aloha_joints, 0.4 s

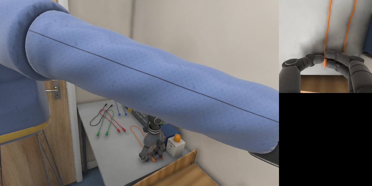R joints 72 55 -101 119 -71 -26 160, 577 -298 4, 7 -1 -100, 99 -16 7, 2, tips 0 -15 158, 15 7 160, -15 12 160. Torso joints 826. Base. Camera 103 -672 612, 62 69 -37, 76 -64 9
[1.263, 0.953, -1.771, 2.077, -1.231, -0.445, 2.801, 0.02, 0.000, -0.015, 0.158, 0.015, 0.007, 0.160, -0.015, 0.012, 0.160, 0.826, 0.000, 0.000, 0.000]

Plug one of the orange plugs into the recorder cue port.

[1.292, 0.959, -1.756, 2.107, -1.271, -0.421, 2.794, 0.00, 0.000, -0.012, 0.156, 0.015, 0.004, 0.159, -0.015, 0.010, 0.159, 0.826, 0.000, 0.000, 0.000]
